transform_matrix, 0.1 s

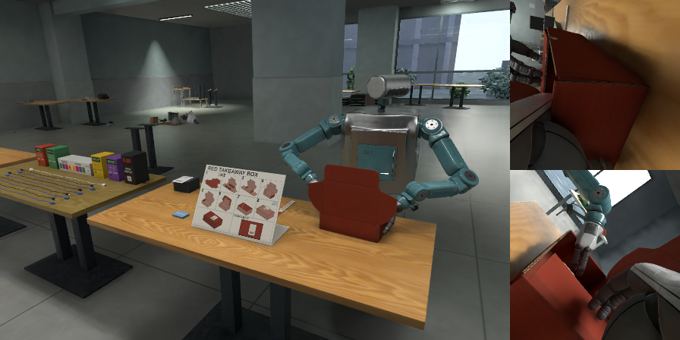R 541 -134 835, 27 29 -92, 17 92 35, 49, tips 15 16 125, 21 81 126, 4 78 126. L 568 105 773, 60 -3 -80, 5 100 -1, 4, tips 14 -38 124, 21 -56 124, 4 -58 125. Base. Camera 1944 250 1451, -84 -46 -29, -47 88 -3
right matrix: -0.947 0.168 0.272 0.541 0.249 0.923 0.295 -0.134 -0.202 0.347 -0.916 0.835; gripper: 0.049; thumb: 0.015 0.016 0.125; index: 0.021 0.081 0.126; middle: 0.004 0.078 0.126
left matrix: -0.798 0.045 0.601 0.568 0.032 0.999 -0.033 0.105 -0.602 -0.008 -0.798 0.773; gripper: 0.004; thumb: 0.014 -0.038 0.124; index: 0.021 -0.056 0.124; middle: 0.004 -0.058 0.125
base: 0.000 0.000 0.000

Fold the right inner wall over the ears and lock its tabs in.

right matrix: -0.954 0.177 0.242 0.543 0.217 0.964 0.151 -0.130 -0.207 0.197 -0.958 0.826; gripper: 0.050; index: 0.022 0.082 0.126
left matrix: -0.805 0.050 0.591 0.567 0.036 0.999 -0.034 0.104 -0.592 -0.006 -0.806 0.769; gripper: 0.000; thumb: 0.017 -0.054 0.118; index: 0.021 -0.047 0.120; middle: 0.004 -0.056 0.124
base: 0.000 0.000 -0.001
